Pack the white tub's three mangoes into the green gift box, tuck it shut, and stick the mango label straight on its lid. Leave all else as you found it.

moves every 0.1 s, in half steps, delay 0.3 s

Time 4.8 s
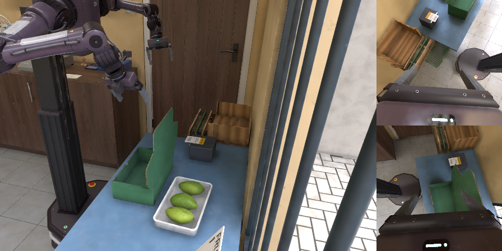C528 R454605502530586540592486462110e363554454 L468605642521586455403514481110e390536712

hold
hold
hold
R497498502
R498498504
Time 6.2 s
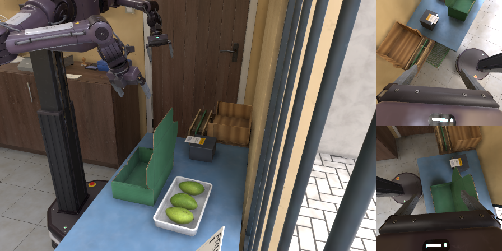C528 R455602505526588539593488465110e368546452 L468602642521586455403514481110e390531712

R492504474489510509500e516448496
R486502464487512510500e508448498
R483502454487514510500e500448500 Le504502500
R481500446489518509500e491446500
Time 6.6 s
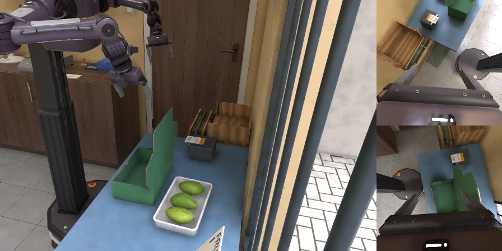C528 R455603504522592533593491463110e373537450 L468602642521586455403514481110e390531712

R477498439488522507500e480454502
R474496430488526507500e475458505
R470498434490526506500e473468506
R470498439491526505500e469470506
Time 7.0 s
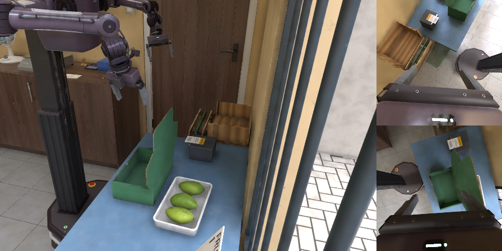C528 R453604495518596522589494454110e374525449 L468602642521586455403514481110e389531712

R472496442495526503500e470480508
R471496450495524503500e470484508
R473496456497522502500e473484509
R473498465498520501500e474492508
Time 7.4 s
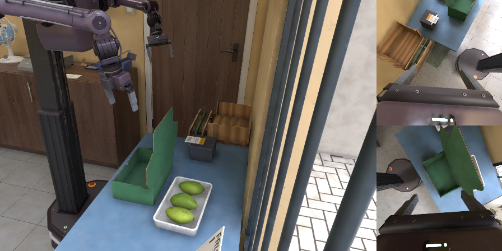C528 R447603480517598511578493437110e367516451 L468602642521586454403514481110e389531712

R480496472498516501500e477496504
R484498479500512500500e484496504
R489500488500508500500e492500502
hold
